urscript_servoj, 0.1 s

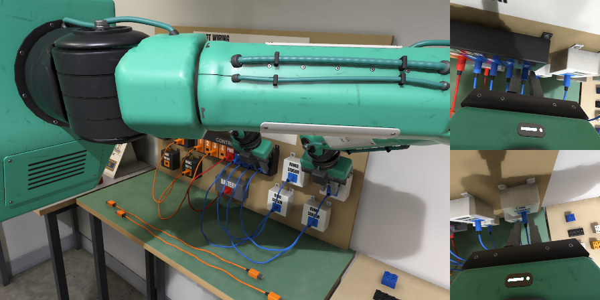R joints 97 62 -120 111 -131 48 -110, 630 -346 1012, 56 1 -83, 0 -100 -2, 18. L joints 87 -2 -109 82 -128 72 -83, 647 -128 999, 58 1 -81, 0 -100 -1, 18. Torso joints 759. Base. Camera -146 -589 1385, 75 57 -35, 62 -79 5
servoj([1.6917, 1.0748, -2.0885, 1.9452, -2.2849, 0.8449, -1.9166]) # right
rq_move(212) # right
servoj([1.5183, -0.0303, -1.9010, 1.4350, -2.2394, 1.2530, -1.4542]) # left
rq_move(212) # left
set_torso([0.759])
set_base([0.000, 0.000, 0.0000])

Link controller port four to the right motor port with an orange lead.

servoj([1.7131, 1.1031, -2.0833, 1.9902, -2.2823, 0.8734, -1.9196]) # right
servoj([1.5394, -0.0179, -1.8920, 1.4898, -2.2392, 1.2812, -1.4260]) # left
rq_move(208) # left
